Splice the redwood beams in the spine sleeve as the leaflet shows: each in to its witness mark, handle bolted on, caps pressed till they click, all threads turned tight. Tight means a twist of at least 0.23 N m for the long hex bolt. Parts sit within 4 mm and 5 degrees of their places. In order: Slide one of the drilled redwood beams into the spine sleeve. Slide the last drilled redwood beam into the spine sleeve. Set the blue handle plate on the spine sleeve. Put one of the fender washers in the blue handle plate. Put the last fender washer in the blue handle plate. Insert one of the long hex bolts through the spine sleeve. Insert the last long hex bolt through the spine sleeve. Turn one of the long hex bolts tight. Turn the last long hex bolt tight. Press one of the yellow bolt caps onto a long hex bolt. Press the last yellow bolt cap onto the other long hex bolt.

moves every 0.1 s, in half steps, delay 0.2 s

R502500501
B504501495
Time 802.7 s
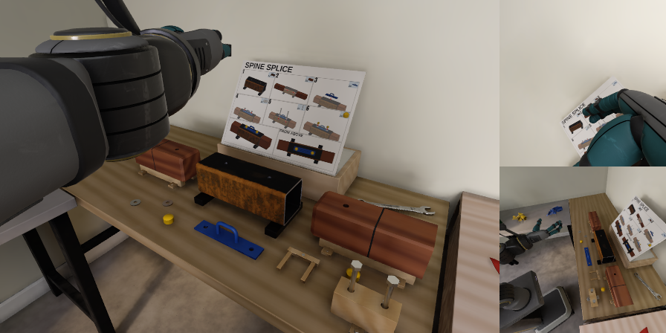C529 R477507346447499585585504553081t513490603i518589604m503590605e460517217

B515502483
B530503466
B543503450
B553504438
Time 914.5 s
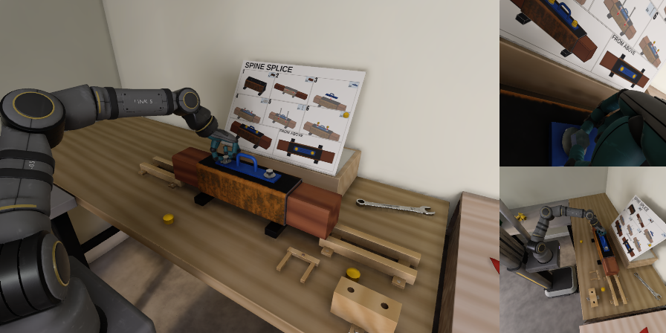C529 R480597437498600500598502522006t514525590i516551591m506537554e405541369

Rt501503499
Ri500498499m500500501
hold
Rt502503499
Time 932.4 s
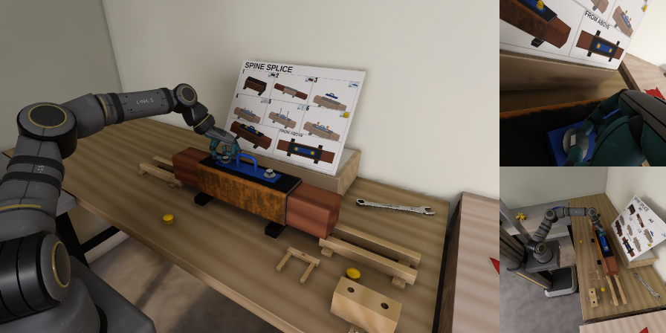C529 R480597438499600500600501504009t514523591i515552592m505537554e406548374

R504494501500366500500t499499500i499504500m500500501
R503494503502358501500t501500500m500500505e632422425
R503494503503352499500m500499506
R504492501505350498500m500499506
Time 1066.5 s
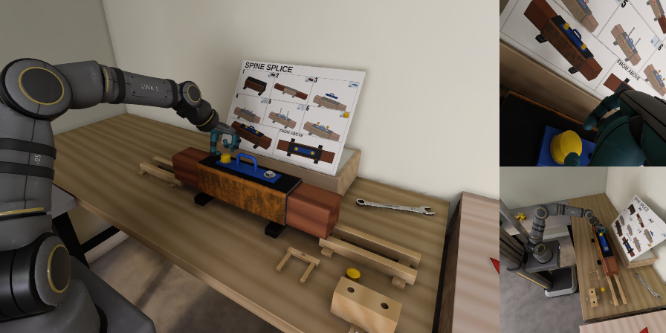C529 R480592438500600500586500552020t514517591i514561592m505536556e417527359

Rm500501503
hold
Rt500505500i500494500m500500502
R500502500t500511500i501488500m500500501
Rt500511500i501488500
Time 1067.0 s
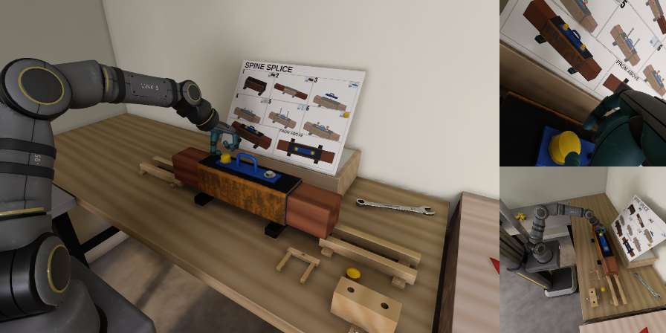C529 R481592438500600500586500552019t514517591i514562592m505537561e417527358

R500504500i501494500
R501504498t501505499i501496499
Rt500495499i501497498
R501506498t500494500i500498500
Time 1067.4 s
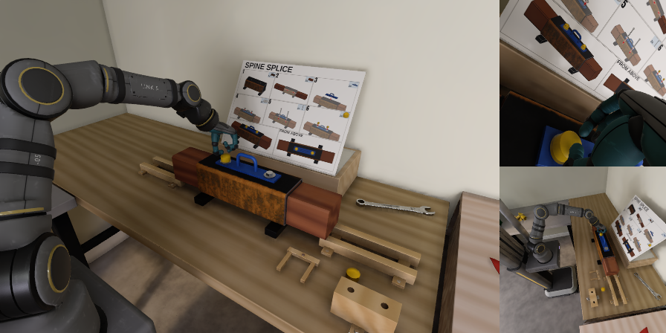C529 R480592438500600500586500552003t514528591i515550592m505536562e416527359

R503510499t500499500
R502516501
R502520501t500504500
R500526500
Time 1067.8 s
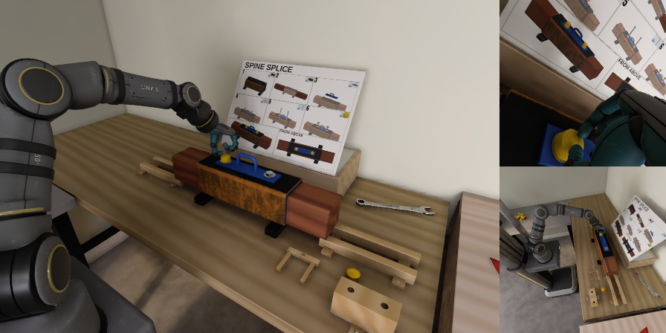C529 R480593437500600500586500552005t514525590i515548592m505536562e416527359

R500530500t500503499i500497499m500500499
R500532500t501507498i501494498m500500497
R502532501t501509497i501492497
R502520501m500500497
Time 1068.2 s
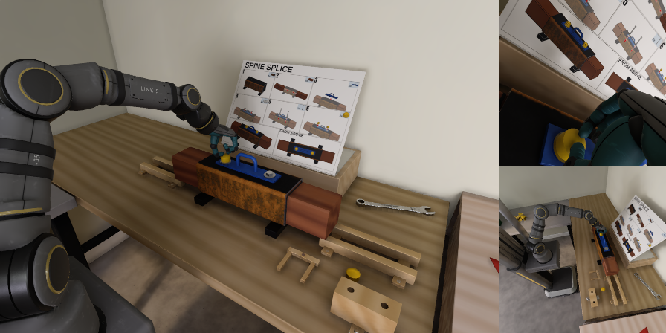C529 R480594438500600501586499552003t514527589i516548590m505536562e416527359

R500502500m500500497
R500492500
R500490500
Rt501503500i500498500m500500497
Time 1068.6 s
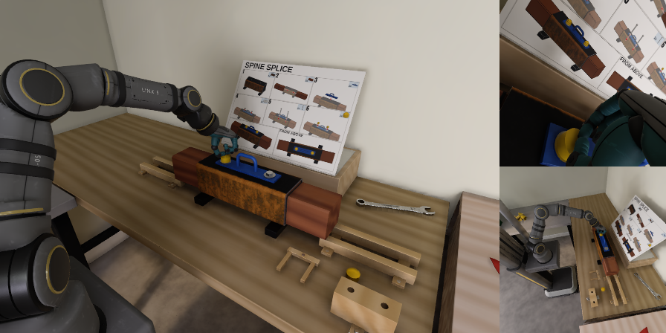C529 R480594438500600501586499552000t514533586i517543587m506536558e417527359

Rt500497503i499506503m500500502
Ri499506503
hold
Rm500500502
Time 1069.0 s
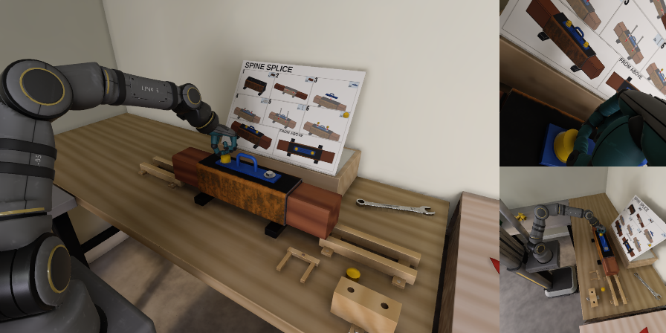C529 R480593438500600500586500552000t515533588i516543589m506536556e416527359

Rm500500502
R503494499t500496500i499504500
R503476499t500491500i499509500m500500502
R503456497t499486500i498514500
R507432492m500500502
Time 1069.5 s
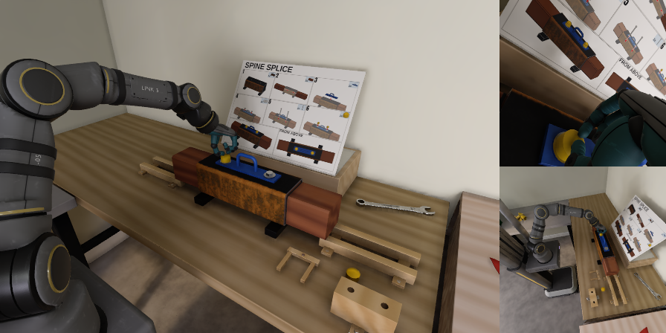C529 R480593438500600500586500552000t514530590i515549591m506536560e416527359

R520426480500502500500t499492500i499507500
R549440450500508500500
R577464420500514500500
R600484398500518500500
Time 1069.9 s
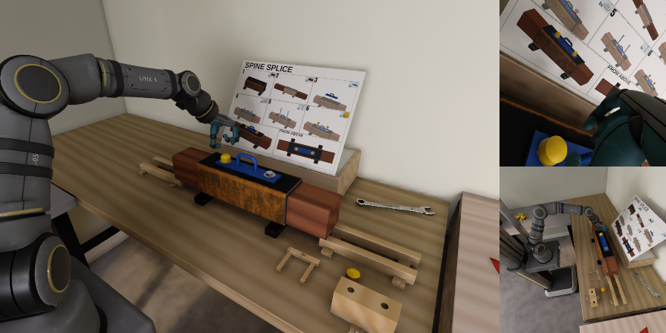C529 R481584437500600500586500551020t513517590i514562592m506536562e417525356

R608494389500518500500
R610500387500518500500
R611500385500518500500
R611500385500520500500
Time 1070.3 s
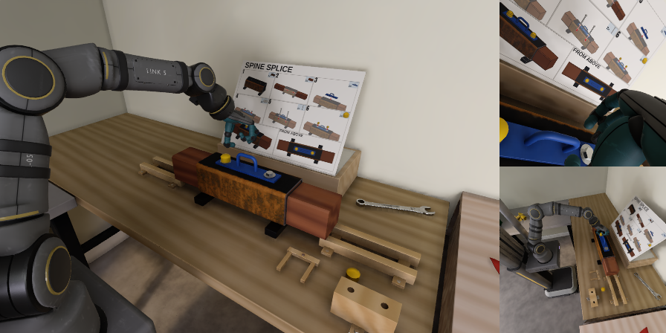C529 R495580423500600500590500544022t513515590i513563592m506536563e421521350

R611500385499520502500
R611500385498520499500
R611500385498518499500
R611500385498518499500
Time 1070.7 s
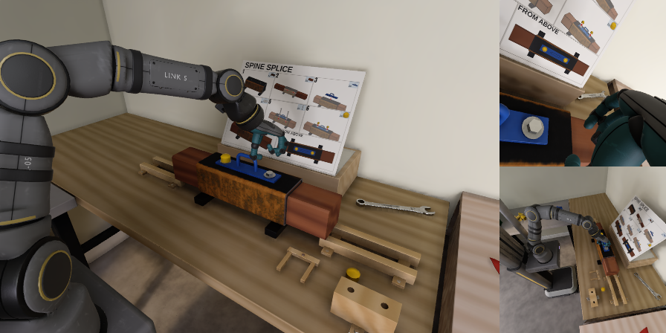C529 R512580404500600501594500534022t513515590i513563592m506536563e427519346

R611498385500518500500
R611500385500520500500
R611502385500520500500
R608514387500520500500
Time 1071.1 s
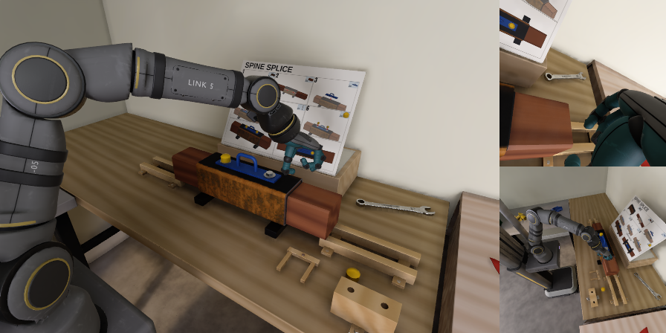C529 R530580386500600500597500525022t513515590i513563592m506536563e435520345

R601534395501520498500e570536507
R581572415501522498500e563540515
R558608441501522498500
R532636465498522499500
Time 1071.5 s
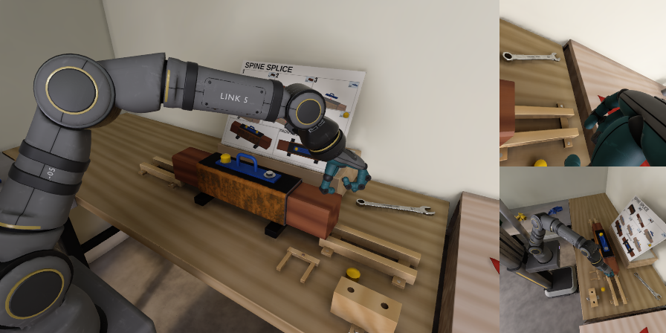C529 R547582368499600500599501514022t513515590i513563592m506536563e446524345

R514646484498520499500
R504642495500518500500
R501626498501516498500
R500602500501512498500
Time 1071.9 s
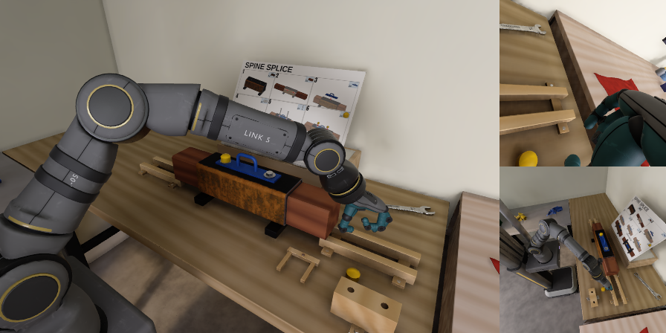C529 R554601360499600500600501502022t513515590i513563592m506536563e454531349

R500574500500510500500
R500544500500506500500
hold
hold
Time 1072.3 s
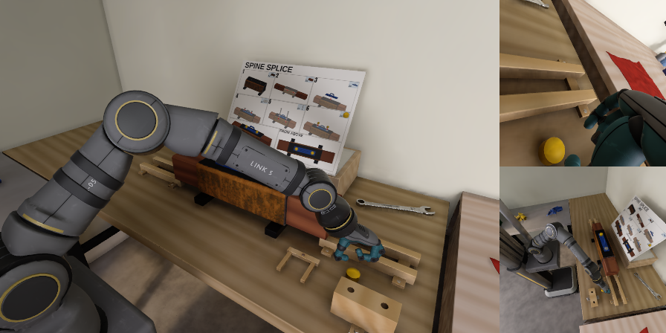C529 R555619360500600500600500494022t513515590i513563592m506536563e458538353

hold
hold
R501520503
R502538505
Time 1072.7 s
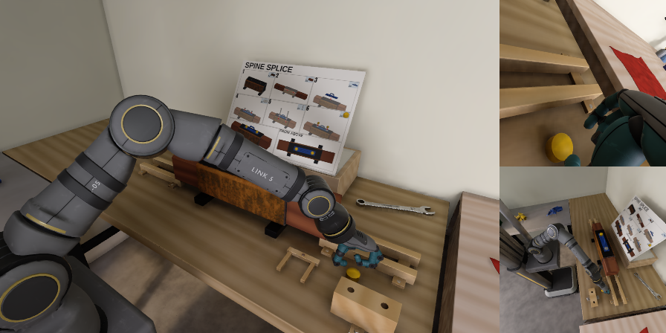C529 R555622360500600500600500493022t513515590i513563592m506536563e459539354

R502550505
R501546503
R500530500
hold
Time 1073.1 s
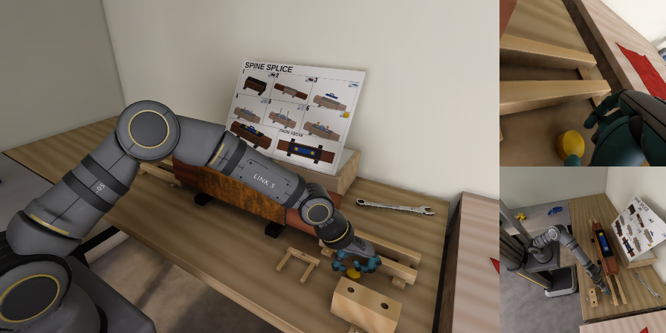C529 R555627360500600500600500493022t513515590i513563592m506536563e460541355

hold
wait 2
Rt501504500i501495500
hold
Rt501505500i501495500
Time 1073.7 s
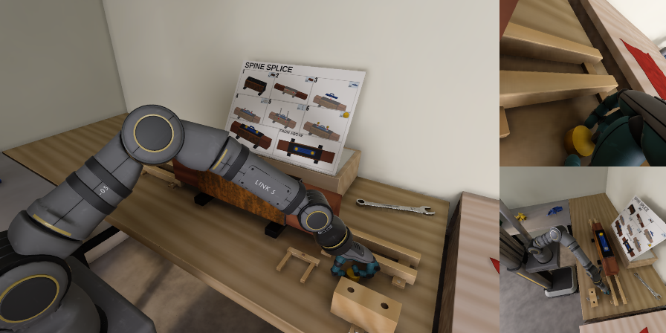C529 R555630360500600500600500493022t513515590i513563592m506536563e461543355

Ri500495500
Ri500495500
Rt499500499i500497499m500500499
Rt500504498i501495497m500500497
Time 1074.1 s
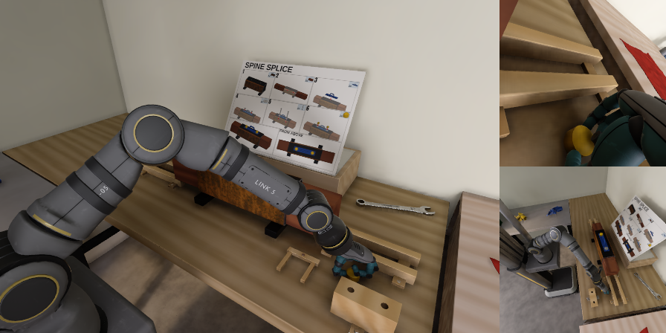C529 R555630360500600500600500493016t514519591i514558592m506536563e461543355

Rt500508497i501492496
Ri501493497m500500497
Rt501509498i502491497m500500497
Rt501509497
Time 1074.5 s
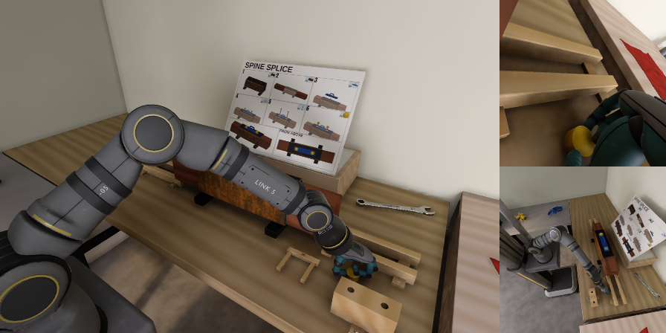C529 R555630360500600500600500493014t514520590i514556591m506536560e461543355

Rm500500497
Ri501490496
hold
R502498501m500500497
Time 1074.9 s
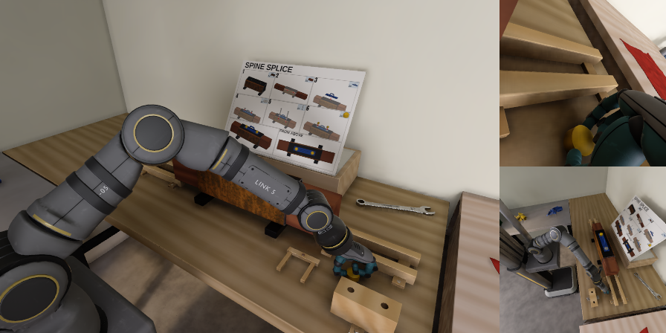C529 R555630360500600500600500493014t514521590i515557592m506536557e461543355

R500488500
R500476500
R500462500500496500500
R500448500500490500500m500501499
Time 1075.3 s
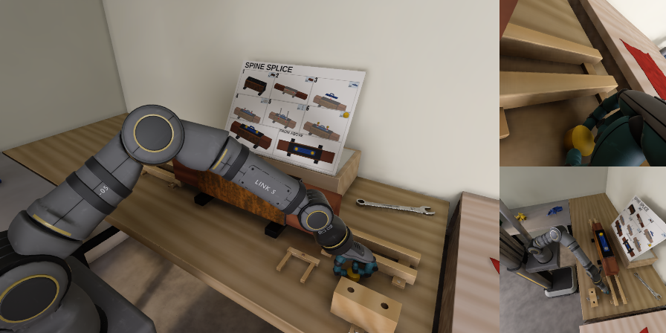C529 R555630360500600500600500493014t514520591i514557591m506536554e461543355

R500426500500480500500
R499404502500470500500
R488380515500458500500
R474370535500448500500
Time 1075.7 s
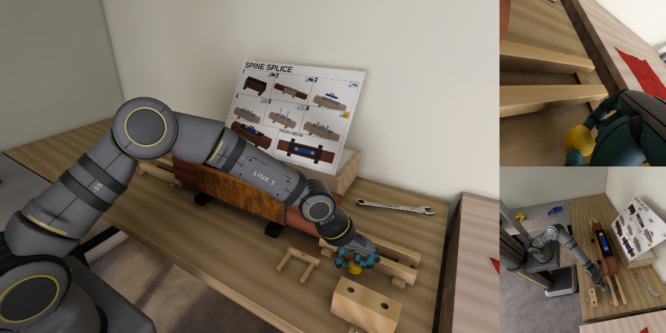C529 R555622361500600500600500497014t514520591i514557591m506537553e460539352

R450388567500444500500
R429418593500442500500
R410448616500444500500
R402466626500446500500
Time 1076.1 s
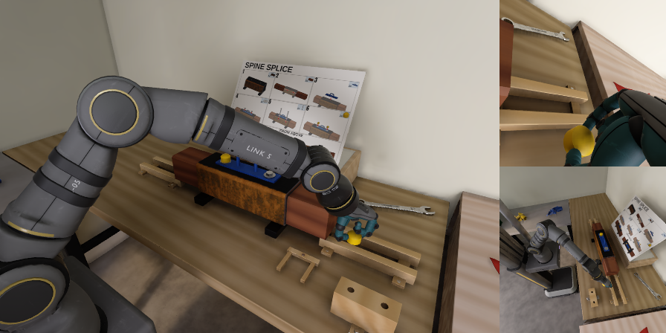C529 R551603365500600500597500523014t514520591i514557591m506537553e455528343

R401474629500448500500
R401476629500450500500
R401478629499450502500e470492512
R401478629501450503500e475496516
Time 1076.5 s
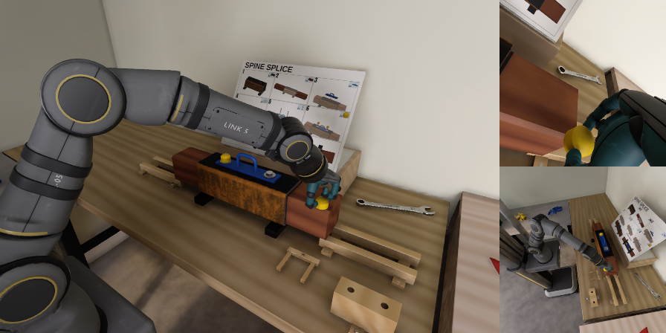C529 R537596384501600500586500551014t515520591i514557591m506537553e447523341

R405480623501452503500
R415484609502456501500
R434498584500466500500
R455510558500476500500
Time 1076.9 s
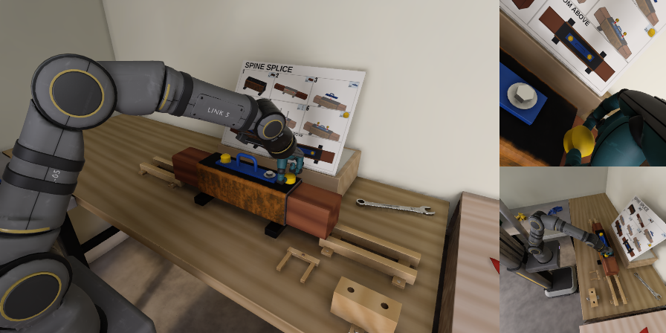C529 R521593405500600500569500573014t515520591i514557591m506537553e443522343

R476514531
R488510515
hold
hold
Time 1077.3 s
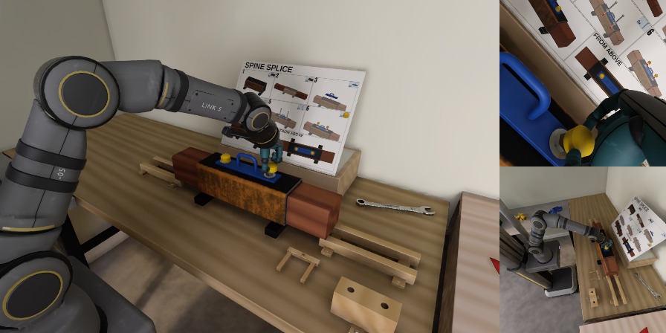C529 R512593416500600499556500583014t515520591i514557591m506537553e443523345

hold
hold
R503508499
R503514499
R503518499
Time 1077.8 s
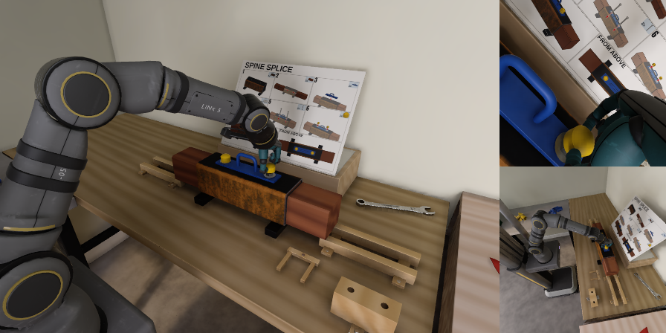C529 R512594417500600500556500583014t515520591i514557591m506537553e443523345

R503516499
R500512500
hold
hold
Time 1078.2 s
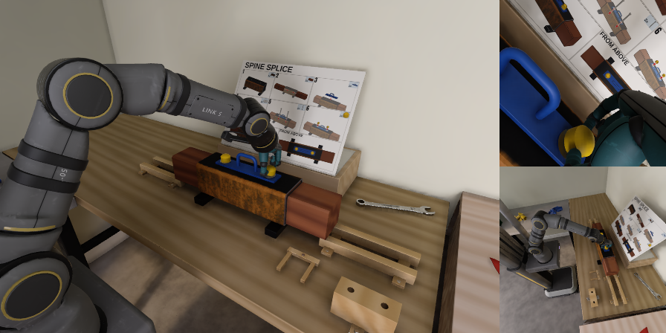C529 R512596417500600500556500583014t515521590i514557591m506537553e443523346

hold
Rt499507497i501492497
R502500501t500502499i501497499
R502496501t500499500i500501500
R502494501t500498500
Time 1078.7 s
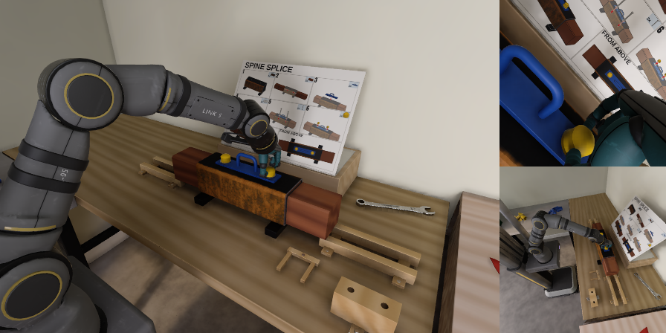C529 R512597417500600500556500583014t515520591i514557591m506537553e443523346

R503486499t500497500i500502500
R503480499t499497500i499502500
R503476499
R501476498t499499500i499502500m500500502
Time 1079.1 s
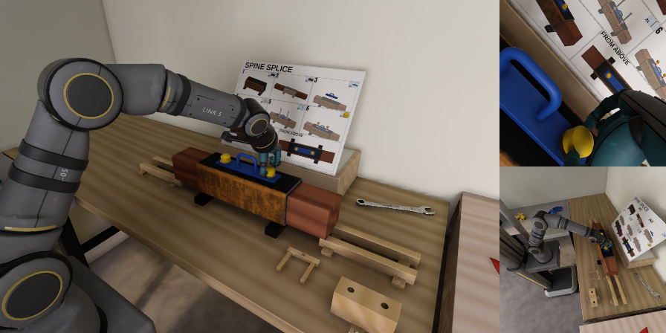C529 R512596417500600500556500583018t515518591i514559592m506537553e443523346

Rt500501500m500500505
R501490498t500501500i500501500m500498506
Rm500499506
Rm500500505
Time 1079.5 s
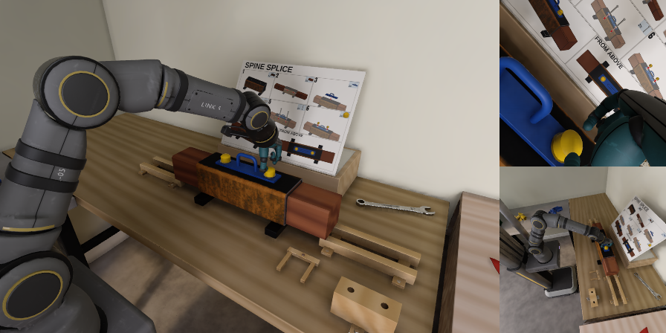C529 R512592417500600500556500583020t514517591i514561592m506537556e442522345

hold
hold
R500502500t500506500i500494500
Rt500512500i501489500
R499504502i501488500
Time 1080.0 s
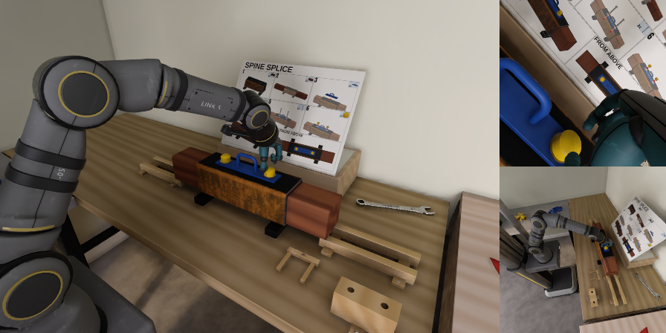C529 R512592417500600500556500583019t514517591i514561592m506537562e442522345

Rt501508500i501495500
R500504500t500499499i500499499
R502504501t500497498i501497498
R503510499t500496500i500498500
